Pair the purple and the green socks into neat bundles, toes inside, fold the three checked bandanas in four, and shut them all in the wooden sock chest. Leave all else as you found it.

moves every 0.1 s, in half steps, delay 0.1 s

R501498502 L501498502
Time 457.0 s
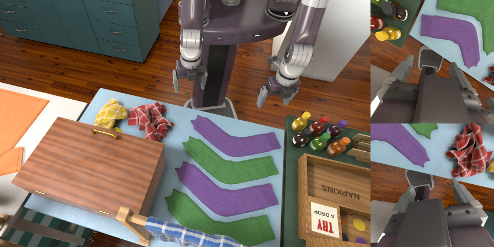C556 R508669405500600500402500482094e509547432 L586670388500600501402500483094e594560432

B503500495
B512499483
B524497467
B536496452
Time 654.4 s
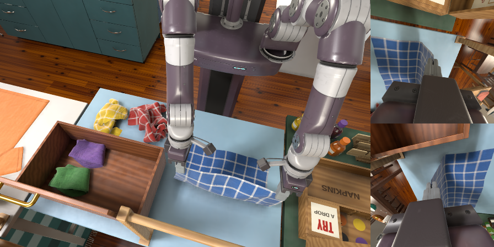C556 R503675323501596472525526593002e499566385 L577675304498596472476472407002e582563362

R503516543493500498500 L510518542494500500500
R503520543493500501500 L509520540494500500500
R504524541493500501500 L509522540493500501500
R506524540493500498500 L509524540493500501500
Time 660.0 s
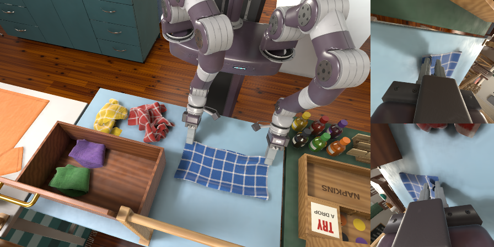C556 R510709368488583445521556580016e522594387 L587710346487583446479444420016e598595358

R503480519 L503478519
R502478514 L502478517
R502478514 L502478514
R501482510 L502482509
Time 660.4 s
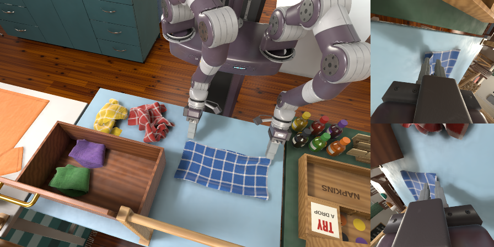C556 R511704372488583445521556580016e525589390 L588705350487583446479444420016e600591360

R500488506 L500488506
R500494503e503498495
hold
hold
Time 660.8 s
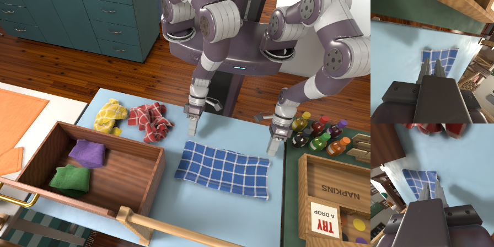C556 R511702373488583445521556580016e525587390 L589703351487583446479444420016e600589360

L500498503
hold
hold
hold
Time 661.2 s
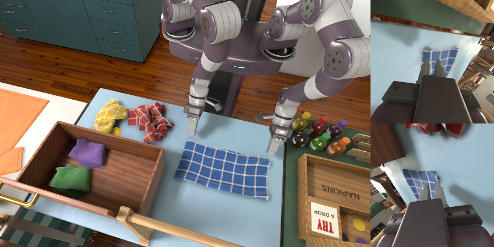C556 R511703373488583445521556580016e525588390 L589703351487583446479444420016e601589360

R497500503 L498496501
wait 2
R500498503
hold
R497496503500500500540 L496498501502502499526
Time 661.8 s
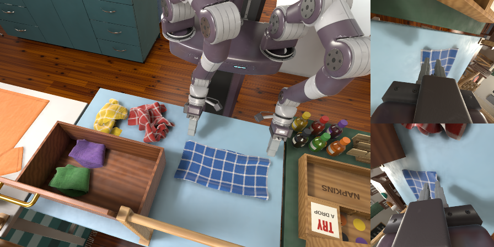C556 R511703373488583445521556580016e525588390 L589702351487583446479444420016e601589360

R491492505502496499540 L490496501502506496500
R482486510504492499527 L479492500503512492500
R472478514507486499500 L466490500507518486500
R465472517507482499500 L456488498510522484500
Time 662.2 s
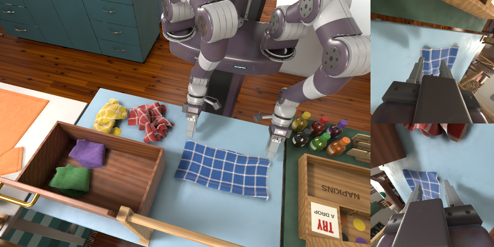C556 R510701374490584446519555581057e522586389 L587702351487584448474446420042e597587360

R462470520507480499500 L452486497508524482500
R462470520507478502500 L452488497508526482500
R463470519507478505500 L452490497510528484500
R463474519504480507500 L451490498509530486500
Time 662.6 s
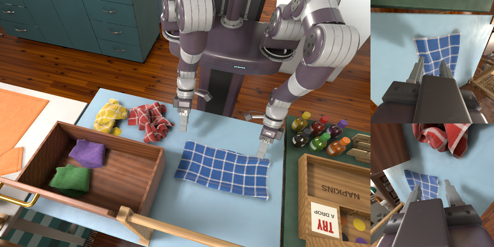C556 R501694377498587451505549587060e503577388 L576700350490590457451458424042e579579361

R462476517504480510500 L448492498508530488500
R462478517505480515500 L446496499508530488500
R463480516506482516500 L446498499509530489500
R465482515506484516500 L446500499511532491500
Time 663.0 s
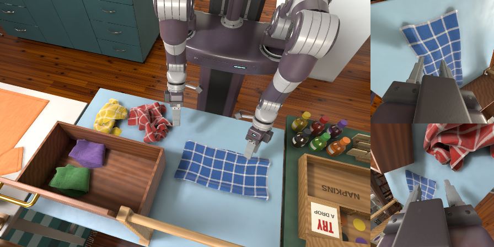C556 R493690381498588453487546588060e493571390 L565699349490593465432468434042e568575364

R468484515506484516500 L446500499509532492500
R468484515506484516500 L446500499509530492500
R468486515507484515500 L446498499509530492500
R468486515507482515500 L446498499509532492500
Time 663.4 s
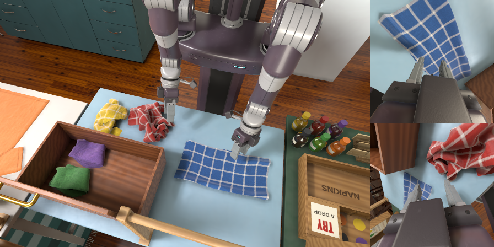C556 R486686383494590457472540587060e486566394 L553699348489596474417477450042e560574366

R469486516507482515500 L445500500509532492500
R471486515507482515500 L445500500509530492500
R471488512509482513500 L445500500508530491500
R472488514509482513500 L445502500506532492500
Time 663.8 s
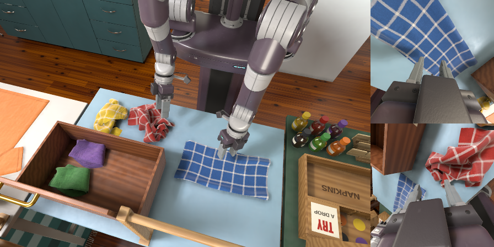C556 R480684386490591460456532584060e481562397 L541699347491598483406486469042e552574368

R474488512509482513500 L443502502508532493500
R474488510508480512500e487482527 L440500502508532493500
R475490511509480511500e487484527 L439502503508532491500
R474488512509478511500e487484525 L436508505508532491500
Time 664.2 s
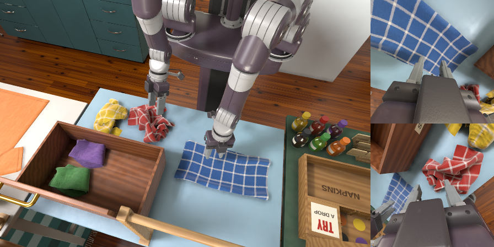C556 R474682388487592464444523579060e478560400 L531700347493599490401491489042e547576370

R474488510510478512500 L435520504506530492500
R475490508509478511500 L435530504506530495500
R478492508509478511500 L437534504506530495500
R482492507505482509500 L447530503506524495500
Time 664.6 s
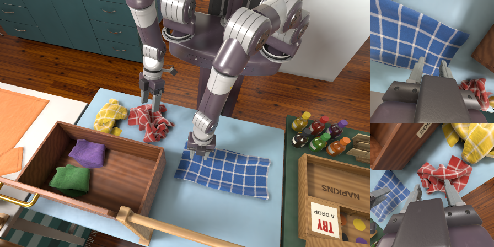C556 R468680390485594468428512569060e475556406 L515705347498600497401498514042e536586372

R490494504504488507500 L464522505503516497500
R497496503503494503500 L481512503502510499500
hold
hold
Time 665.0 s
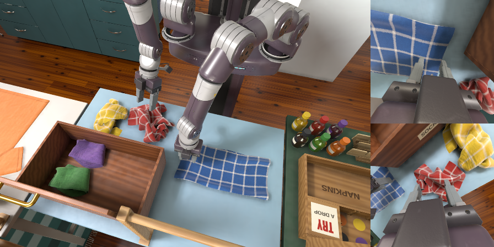C556 R466679390485594470422508563060e474555407 L508709348501600500403501525042e533592373

R501498502
L501498502
hold
R503498500
R506498500 L504500499
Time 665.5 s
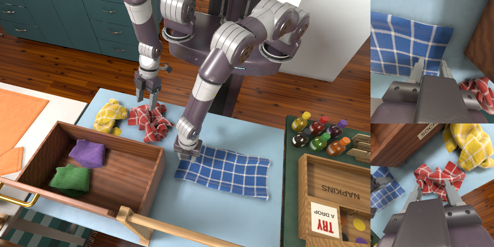C556 R465679390485594470423508563060e474555407 L508709348501600500403501525042e533591373

R506498500
hold
hold
hold
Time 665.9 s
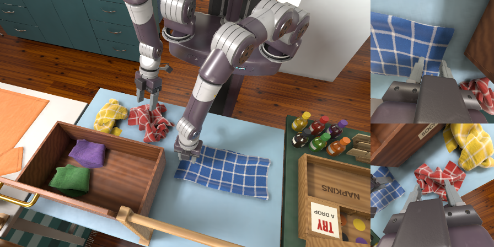C556 R466679390484594470423508563060e474555407 L508710348501600500403501525042e533592372

L506508500
L510518499
L510524499
L506522500
L503514503
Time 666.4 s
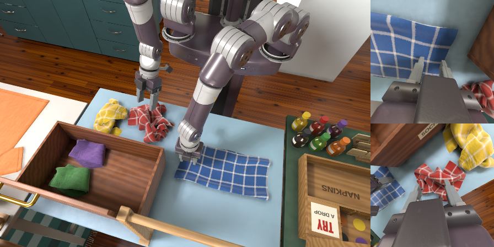C556 R466679390485594470423508563060e474555407 L509714347501600500403501525042e533596371

L501504502
hold
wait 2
L501500502
L501502502
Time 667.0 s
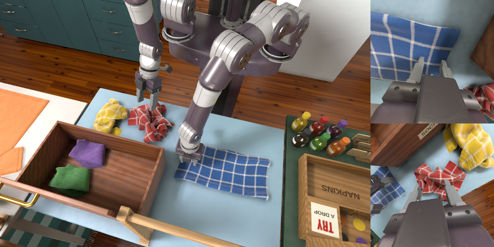C556 R466679390484594470423508563060e474555407 L509715347500600500403500525041e533596371

hold
hold
L501504502
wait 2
L507504499500500500490
L510504499500500500490
L513504499500500500490
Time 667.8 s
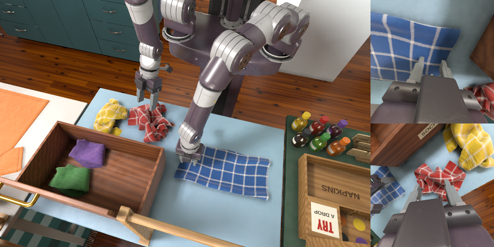C556 R466679390485594470423508563060e474555407 L509715347500600500403500525032e533596371

L516504500500500500490
L517504498499500498490
L516504500499500498490
L514502498500500500490
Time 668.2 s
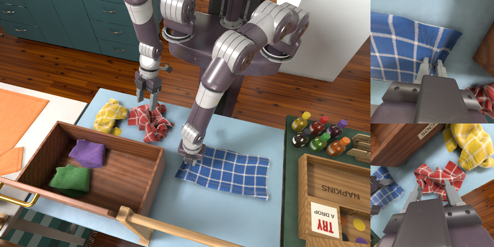C556 R466679390485594470423508563060e474555407 L512715347500600500403500525013e534596370

L514502498500500500493
L511502501500500500494
L507502502
hold
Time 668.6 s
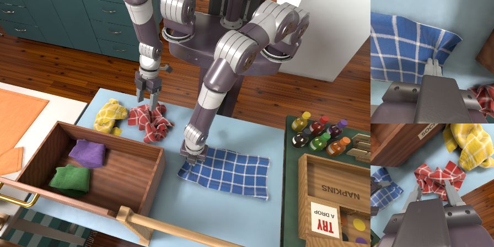C556 R466679390485594470423508563060e474555407 L513715346499600500403499525002e535595369

hold
L507492502
R503498500 L508484501
L507476499499500498495
L506476500
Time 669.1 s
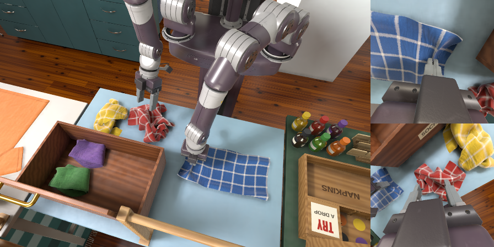C556 R466679390485594470423508563060e474555407 L514713346500600500403500525002e536593370

L504484502
hold
hold
hold
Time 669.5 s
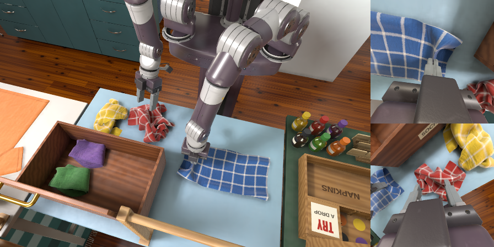C556 R466679390485594470423508563060e474555407 L515711346500600500403500525002e536591370

hold
hold
L498506504
L495512504500500497500
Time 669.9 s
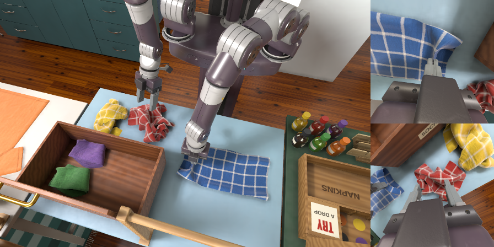C556 R466679390484594470423508563060e474555407 L514711346500600500403500525002e536591370

L497510503
hold
hold
hold
L490498504499500498540
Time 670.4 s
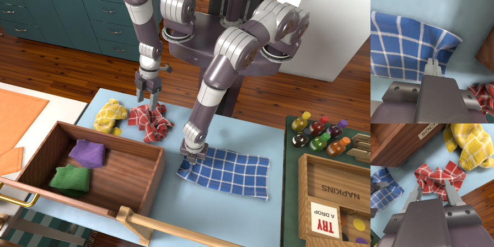C556 R466679390485594470423508563060e474555407 L514713346502600500403502525002e535593370

L477498507499500498540
L471498509499500498540
L473498508499500498522
L484500506
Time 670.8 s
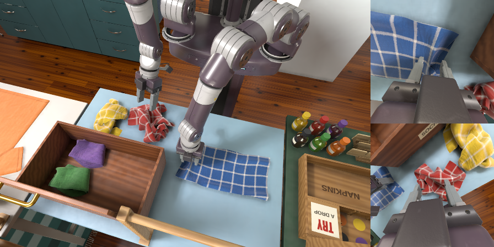C556 R466679390484594470423508563060e474555407 L509713348503600499403503525055e532595373

hold
hold
hold
L506508500
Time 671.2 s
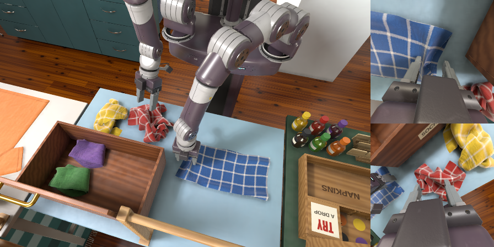C556 R466679390484594470423508563060e474555407 L507713348503600499403504525056e531595373

L510518499
L510514499
hold
hold
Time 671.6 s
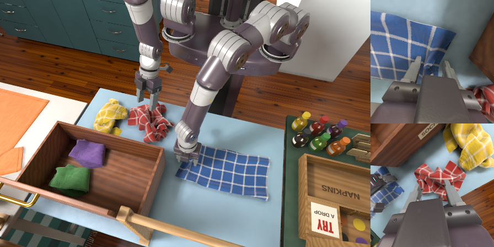C556 R466679390485594470423508563060e474555407 L508715348503600499403503525056e532597372

hold
L503502500
hold
hold
L507502499499500498460
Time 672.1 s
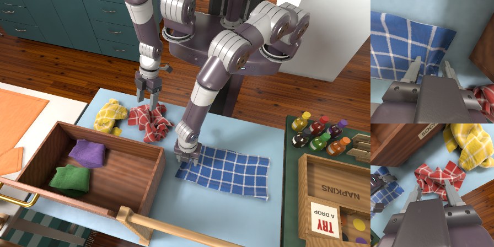C556 R466679390484594470423508563060e474555407 L508715348503600499403503525056e532597372

L511502498499500498460
L516502497500500500460
L516502497500500500491
L517502498500500500492
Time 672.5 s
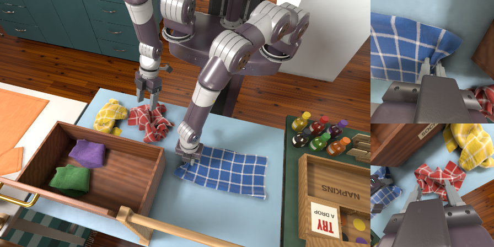C556 R466679390485594470423508563060e474555407 L510715347503600499403503525011e533597371

L516502500500500500494
L514502498500500500494
L514502498499500498495
L516502497499500498495
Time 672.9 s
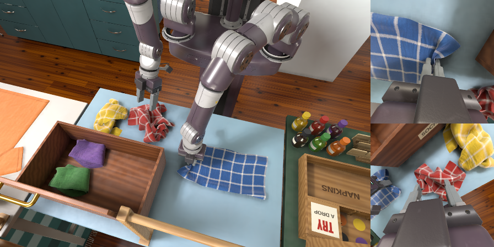C556 R466679390485594470423508563060e474555407 L513715346503600499403503525010e534596371

L514502498500500500495
L510502499
hold
hold
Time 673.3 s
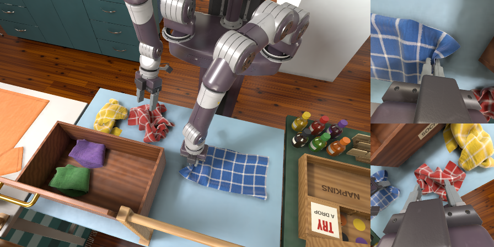C556 R466679390485594470423508563060e474555407 L514715346503600499403503525010e535596370

L504502502
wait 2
L504496502
L505488503
L507474502
L510460502
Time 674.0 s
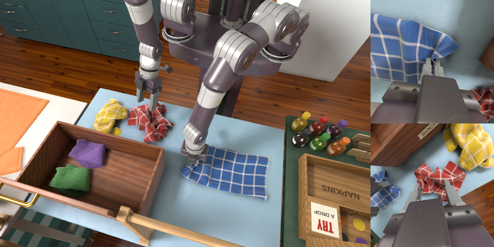C556 R466679390485594470423508563060e474555407 L515714346503600499403504525010e535593370

L511454501
L514454498501500502500
L520454496
L526454496501500504500
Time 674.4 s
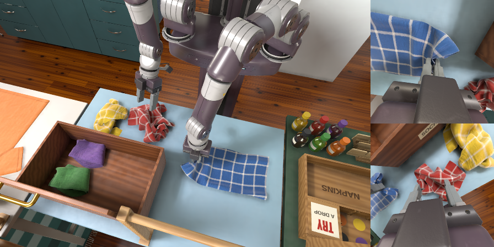C556 R466679390485594470423508563060e474555407 L517705346502600499403503525010e539584371

L530460495501500504500
L532464494501500504500
L535468491502500506500
L537468491504500507500
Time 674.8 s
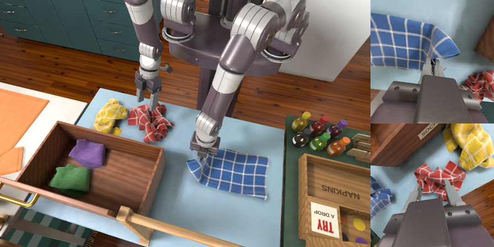C556 R466679390485594470423508563060e474555407 L523696344499600500403499525010e545576370

L540472491504500507500
L543476489502500509500
L545484490502500509500
L545492490502500509500
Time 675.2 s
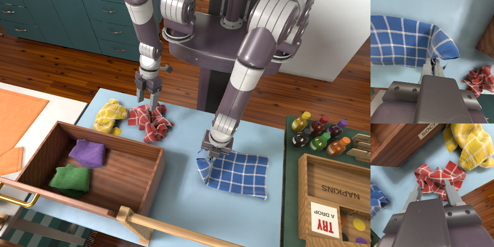C556 R466679390485594470423508563060e474555407 L532691342492600502404492525010e554571368

L546494489504500510500
L546496489504500510500
L546496489502500511500
L547498491502500511500
